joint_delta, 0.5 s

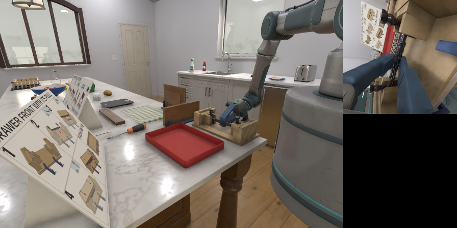R joints 41 81 80 49 81 104, 475 -137 41, 6 94 -35, -1 -35 -94, 14. Torso joints 423. Base. Camera -5 560 374, 75 -58 -33, -62 -78 -2

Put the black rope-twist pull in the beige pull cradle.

R500516484500502500495
